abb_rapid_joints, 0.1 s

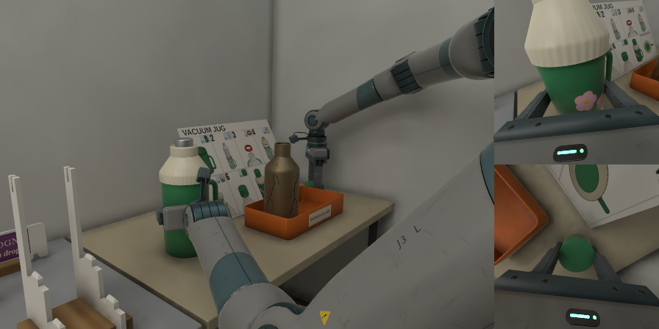R joints 75 78 -104 63 102 -62 -39, 464 -777 16, 0 0 -100, 36 -93 0, 70. L joints 35 -2 -53 76 -152 23 -1, 704 -258 91, 59 -77 -24, -80 -61 0, 109. Torso joints 732. Camera 295 502 387, 31 -93 -21, -95 -31 0
T_ROB_R: MoveAbsJ [74.6,78.1,-104.3,62.7,101.6,-62.3,-39.0], vmax, fine, tool0;
T_ROB_R: g_MoveTo 70.4;
T_ROB_L: MoveAbsJ [35.1,-1.7,-52.8,76.3,-152.2,23.0,-1.2], vmax, fine, tool0;
T_ROB_L: g_MoveTo 109.0;
Set_torso [732.0];

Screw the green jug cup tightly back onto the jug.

T_ROB_R: MoveAbsJ [77.6,80.0,-102.9,65.8,99.0,-66.0,-39.3], vmax, fine, tool0;
T_ROB_R: g_MoveTo 60.5;
T_ROB_L: g_MoveTo 99.0;
